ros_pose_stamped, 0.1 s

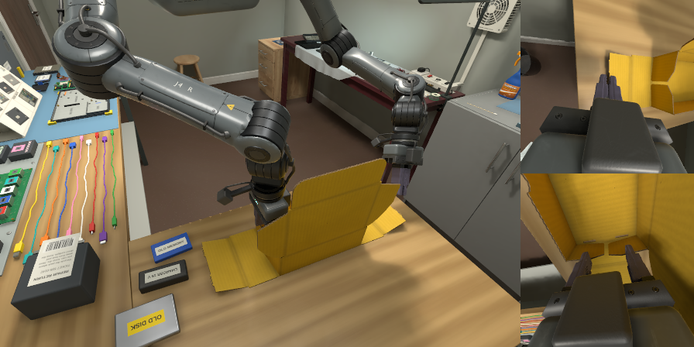R 512 -117 930, 1 0 -100, 99 -15 1, 64. L 576 273 917, 46 -38 -80, -32 -91 25, 5. Base. Camera 847 -343 1437, -66 40 -64, 53 85 0
right_pose: {position: {x: 0.5122, y: -0.1175, z: 0.9296}, orientation: {x: 0.758, y: 0.653, z: 0.004, w: 0.001}}
right_gripper: {position: 0.0635}
left_pose: {position: {x: 0.5759, y: 0.2729, z: 0.9167}, orientation: {x: 0.941, y: -0.122, z: 0.267, w: 0.168}}
left_gripper: {position: 0.0052}
base: {forward: 0.0000, left: 0.0000, turn_left: 0.000}

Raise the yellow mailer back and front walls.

right_pose: {position: {x: 0.5085, y: -0.1191, z: 0.9227}, orientation: {x: 0.758, y: 0.653, z: -0.001, w: 0.000}}
right_gripper: {position: 0.0638}
left_pose: {position: {x: 0.5750, y: 0.2809, z: 0.8905}, orientation: {x: 0.933, y: -0.136, z: 0.254, w: 0.218}}
left_gripper: {position: 0.0027}
base: {forward: -0.0001, left: -0.0001, turn_left: 0.000}
